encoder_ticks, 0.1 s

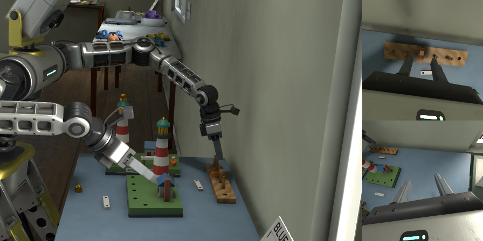R joints 60 94 -61 111 -67 42 -28, 461 -357 251, 61 45 -65, 59 -81 0, 60. L joints 99 26 -126 63 -79 53 42, 620 232 103, 28 3 -96, 11 -99 0, 44. Torso joints 391. Base. Camera 680 -1565 728, -10 96 -28, 99 13 6
2727,3115,1355,3313,1282,2525,1726,60,3170,2349,615,2769,1153,2653,2520,44,391,0,0,2048

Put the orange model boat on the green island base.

2727,3122,1354,3314,1276,2521,1737,60,3118,2339,633,2748,1085,2628,2608,44,393,0,0,2048
